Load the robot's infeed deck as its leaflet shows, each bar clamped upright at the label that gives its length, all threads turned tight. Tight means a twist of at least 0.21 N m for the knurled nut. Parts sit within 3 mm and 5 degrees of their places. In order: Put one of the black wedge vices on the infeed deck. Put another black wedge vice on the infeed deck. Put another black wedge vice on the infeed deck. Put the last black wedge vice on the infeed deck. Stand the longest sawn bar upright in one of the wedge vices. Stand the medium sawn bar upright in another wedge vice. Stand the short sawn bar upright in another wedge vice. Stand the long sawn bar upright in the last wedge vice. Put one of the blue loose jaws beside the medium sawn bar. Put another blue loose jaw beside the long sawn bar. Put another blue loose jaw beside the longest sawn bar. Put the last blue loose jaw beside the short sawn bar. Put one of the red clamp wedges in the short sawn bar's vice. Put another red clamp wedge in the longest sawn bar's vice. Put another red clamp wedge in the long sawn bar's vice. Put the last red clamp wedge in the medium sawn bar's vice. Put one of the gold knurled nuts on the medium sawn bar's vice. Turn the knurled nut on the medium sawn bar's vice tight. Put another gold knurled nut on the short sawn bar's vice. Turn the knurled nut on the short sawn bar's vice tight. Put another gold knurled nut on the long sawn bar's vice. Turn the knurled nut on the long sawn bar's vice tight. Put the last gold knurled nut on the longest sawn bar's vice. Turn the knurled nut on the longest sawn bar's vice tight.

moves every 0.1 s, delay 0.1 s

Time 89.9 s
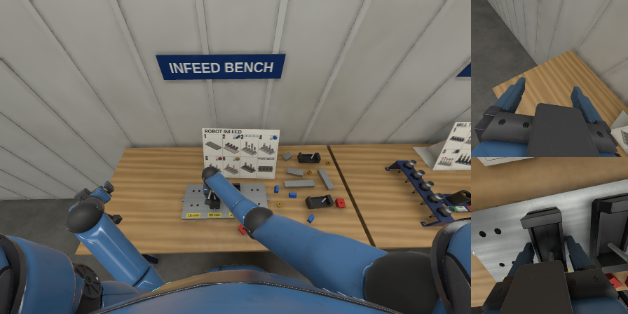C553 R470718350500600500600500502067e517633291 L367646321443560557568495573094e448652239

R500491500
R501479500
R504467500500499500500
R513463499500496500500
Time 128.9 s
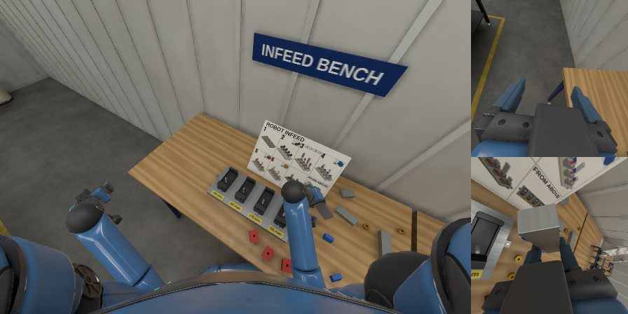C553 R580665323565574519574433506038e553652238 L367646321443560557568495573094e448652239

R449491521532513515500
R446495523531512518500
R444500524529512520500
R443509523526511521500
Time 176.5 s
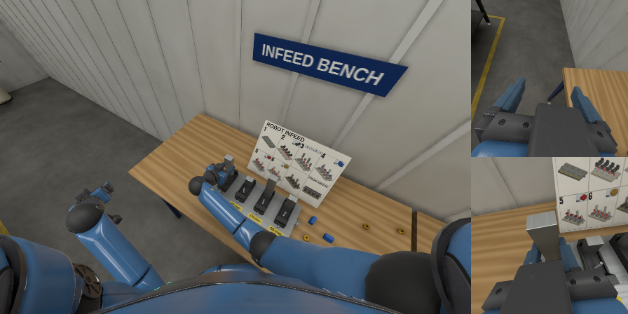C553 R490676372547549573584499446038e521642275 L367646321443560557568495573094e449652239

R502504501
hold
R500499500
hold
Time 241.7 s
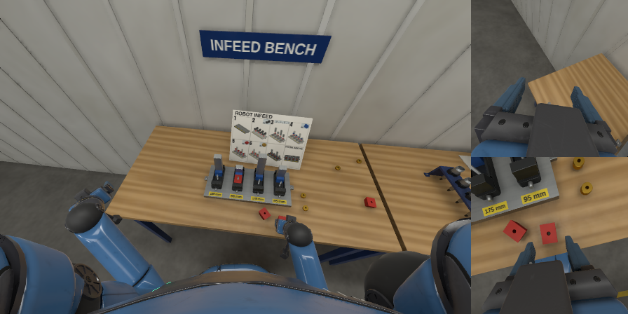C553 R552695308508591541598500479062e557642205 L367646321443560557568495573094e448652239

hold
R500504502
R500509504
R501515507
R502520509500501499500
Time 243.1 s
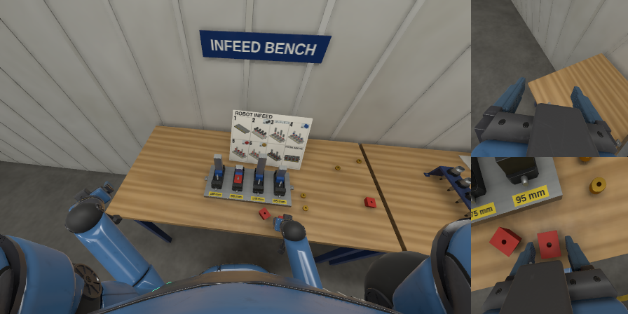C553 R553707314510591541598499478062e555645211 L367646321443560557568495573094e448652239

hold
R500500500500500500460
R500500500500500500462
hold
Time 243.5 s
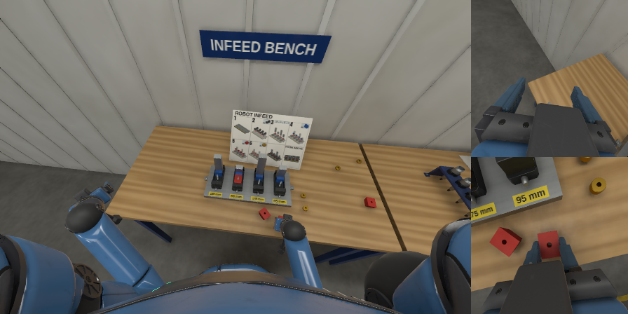C553 R553706314510591541598499478038e555645211 L367646321443560557568495573094e448652239

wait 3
R500497500
R500492500
R500481501
R499471502
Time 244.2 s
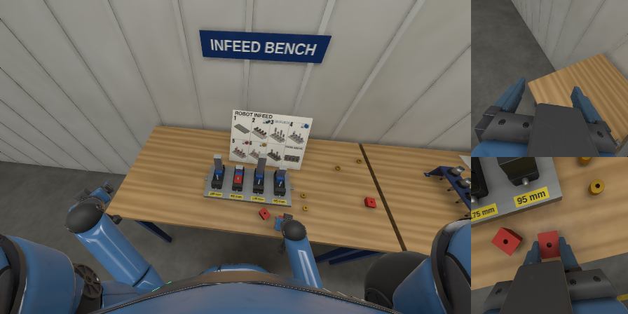C553 R553704313509591540598499478038e555645210 L367646321443560557568495573094e448652239

R496467506
R492469514501499500500
R486475528500498500500
R480478540500498500500
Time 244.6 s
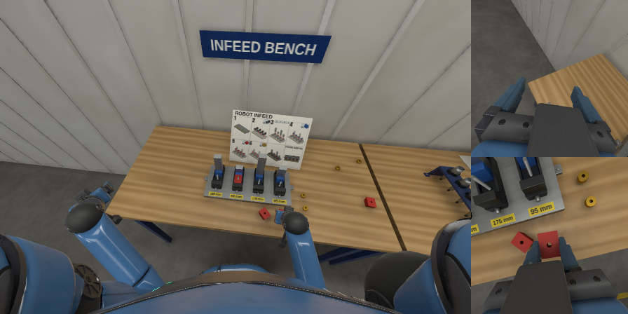C553 R551691318509591541598500479038e556646214 L367646321443560557568495573094e448652239

R476478548500497500500
R474479552500496500500
R472484554500496501500
R472491553500497501500
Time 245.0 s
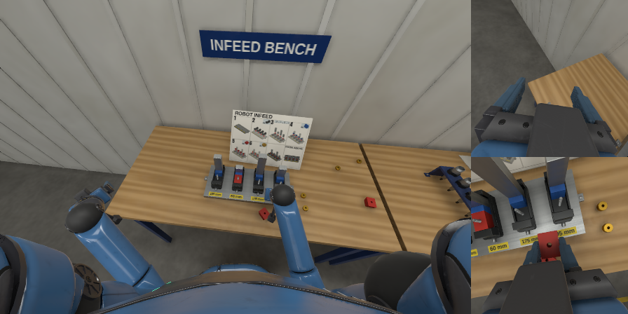C553 R540683339507591541599499484038e554652237 L367646321443560557568495573094e448652239

R475494547500497500500
R479496540
R486502528501499501500
R492508515501499501500
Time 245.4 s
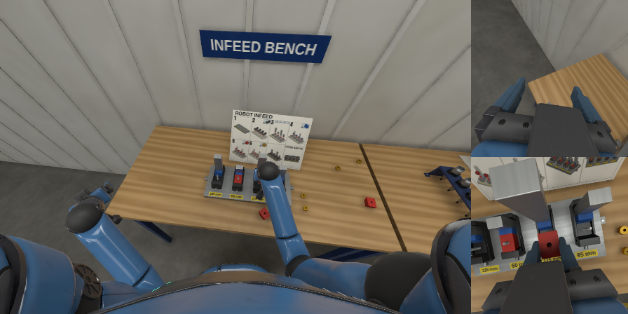C553 R530681359506591541599500487038e548651260 L367646321443560557568495573094e448652239

R497509505
R499505500
R500502499
R500501499
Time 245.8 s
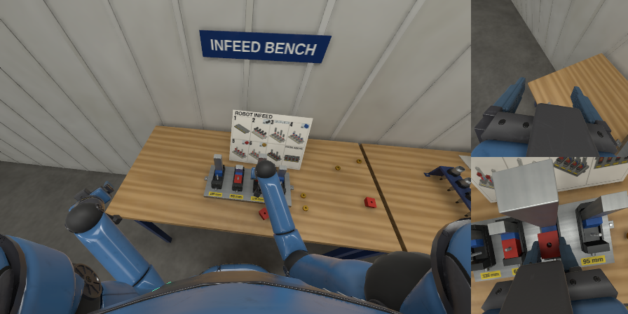C553 R528684362505591541599500488038e547651263 L367646321443560557568495573094e448652239

hold
hold
hold
hold
R501500499
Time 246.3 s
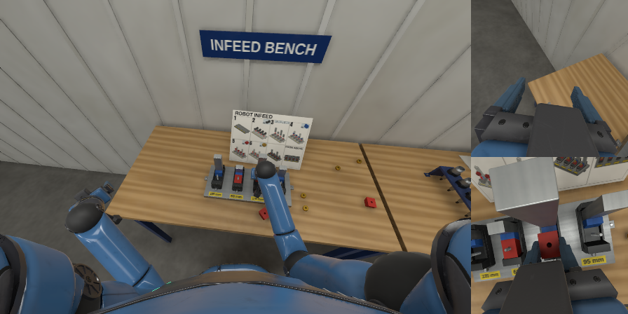C553 R528685362505591541599500488038e547651263 L367646321443560557568495573094e448652239

R502502499501500499500
R501503500
R500504500
R500504500
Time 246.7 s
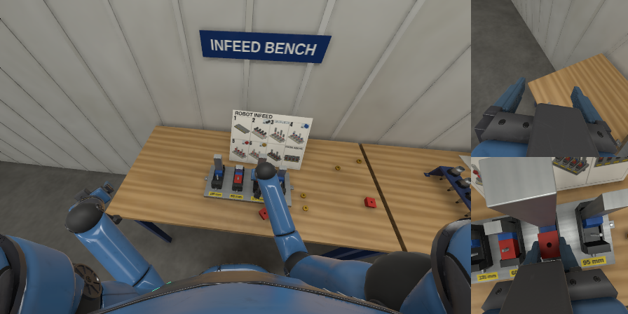C553 R528686362505591542599500488038e547651262 L367646321443560557568495573094e448652239

R500504499
R500504499
R500504499
R500504500
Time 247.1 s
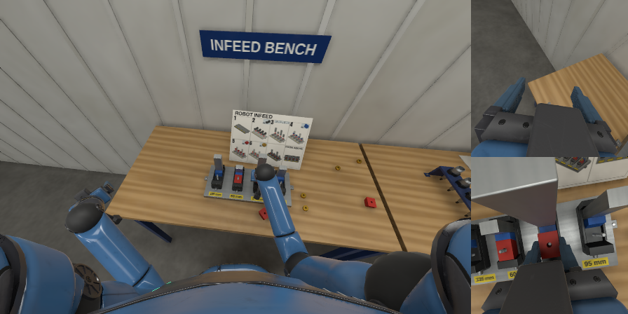C553 R528689362505591542599500488038e547651262 L367646321443560557568495573094e448652239

R500504500
R500504499
R500505499
R500505500
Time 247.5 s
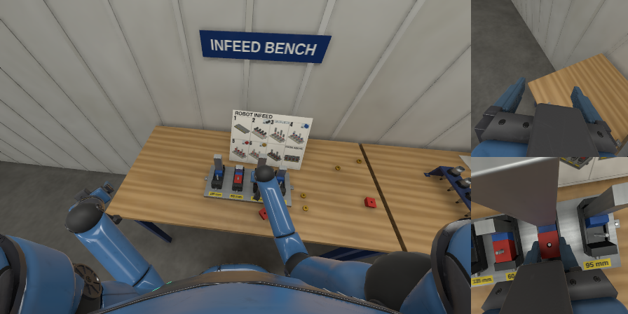C553 R528691362505591542599500488038e547651261 L367646321443560557568495573094e448652239

R500504500
R500504499
R500504499
R500504499
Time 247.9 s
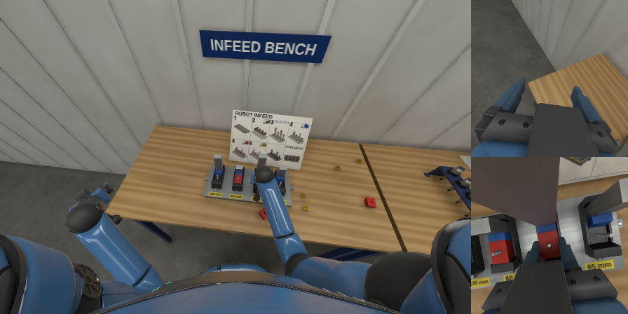C553 R528694362505591542599499488038e547651261 L367646321443560557568495573094e448652239

R500504500
R500505500
R500504499
R500503499
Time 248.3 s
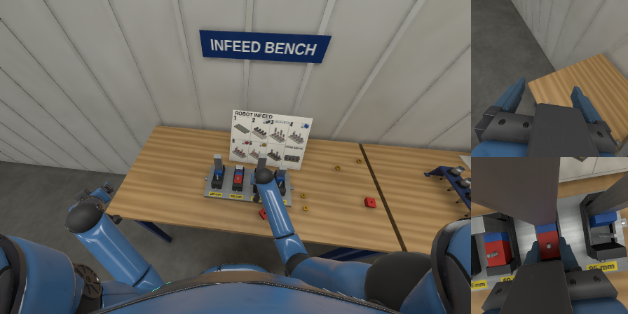C553 R528696362506591542599499488038e547651261 L367646321443560557568495573094e448652239

hold
hold
R500501500500500500511
hold
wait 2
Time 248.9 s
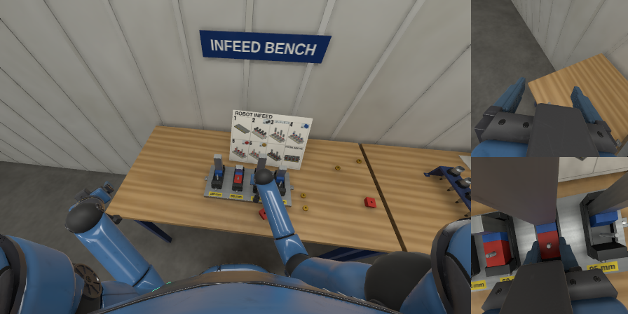C553 R528697362506591542599499488038e548651261 L367646321443560557568495573094e448652239

hold
hold
hold
hold
R500496498
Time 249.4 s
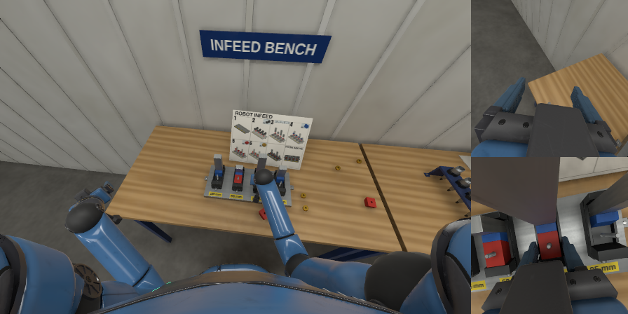C553 R528697362506591542599499488049e548651261 L367646321443560557568495573094e448652239

R500492496
R499483492
R499477486499499500500
R502480477497494499500
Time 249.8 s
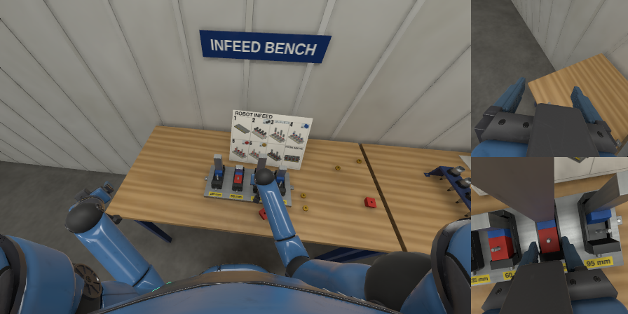C553 R528692359505591542599499488049e548651259 L367646321443560557568495573094e448652239

R505489468495488498513
R508496462492482498500
R509501459491479498500
R508503463492478498500
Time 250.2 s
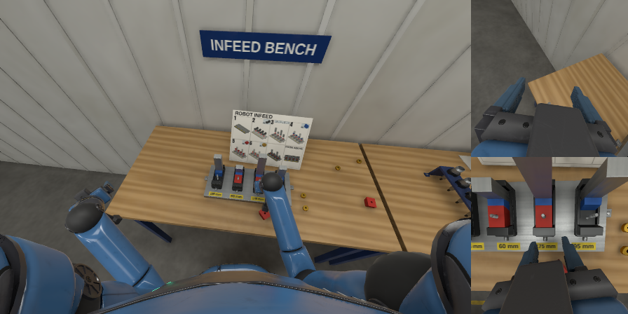C553 R531687345500594534600497509051e551652251 L367646321443560557568495573094e448652239

R508504467493479499500
R508504464494478500500
R507504460494478500500
R505508467496484501500
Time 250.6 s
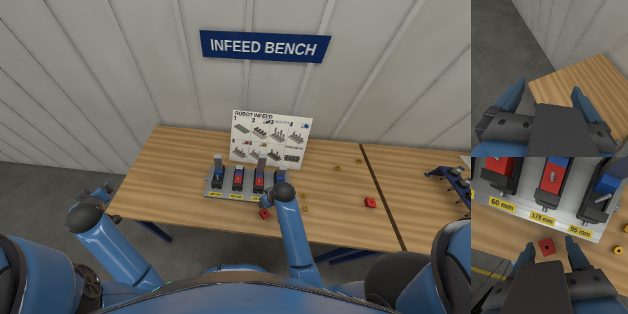C553 R534689328491597523591498542062e553652240 L367646321443560557568495573094e448652239

R503512479498490501500
R501511491
R500508498499499500500
R499505501
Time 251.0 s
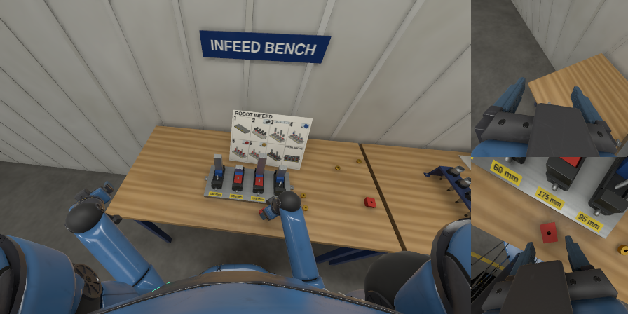C553 R535693321488597519584500554062e554651232 L367646321443560557568495573094e448652240

hold
hold
hold
R500504501
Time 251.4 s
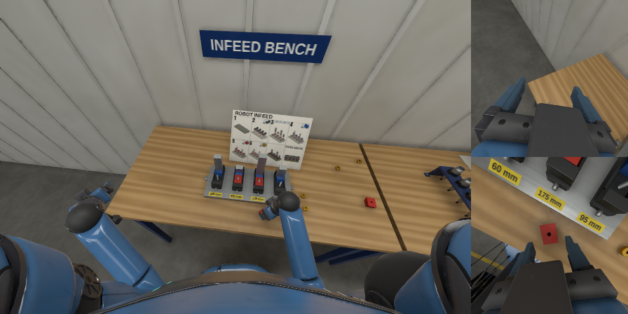C553 R535694321488597519584501554062e554651232 L367646321443560557568495573094e448652239

R499509502
R498516503
R497521505
R497522504
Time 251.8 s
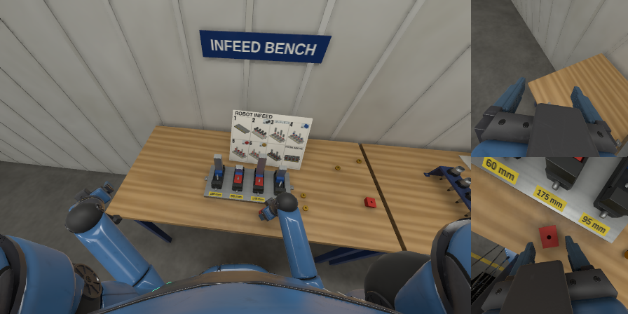C553 R535700322488598518584501554062e554651232 L367646321443560557568495573094e448652239

R497518503
R498512502
R499506501
R500502500
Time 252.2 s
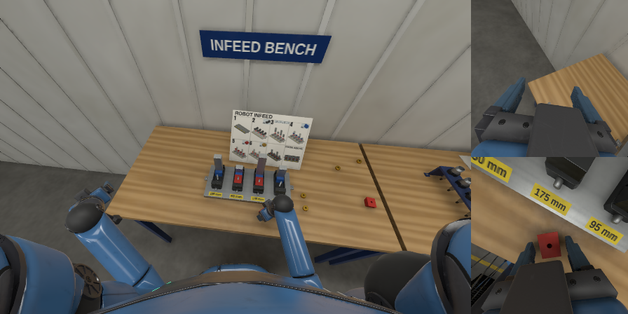C553 R533707323488598518584501554062e554651233 L367646321443560557568495573094e448652239

hold
R500500500500500499460
R500500500500500499460
R500500500500500500460
